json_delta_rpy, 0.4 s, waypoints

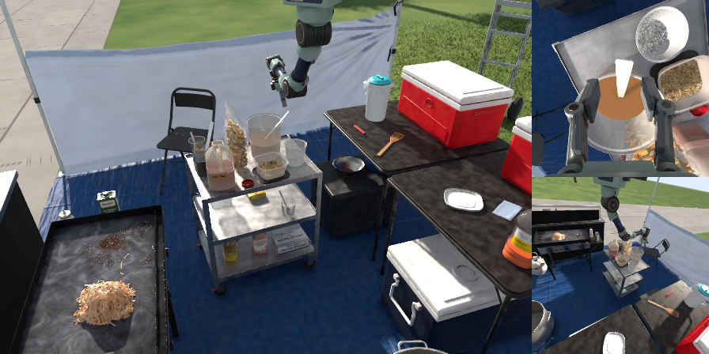R 352 339 1081, 12 -18 -98, -81 -58 1, 48. Base. Camera -1475 -723 1978, 70 46 -55, 53 -85 -3

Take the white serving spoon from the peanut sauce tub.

{"arm": {"position": {"x": 0.8, "y": -13.4, "z": -72.3}, "rotation": {"roll": 0.8, "pitch": 0.1, "yaw": -4.7}}, "base": {"forward": 0.1, "left": 0.2, "turn_left": 0.0}}
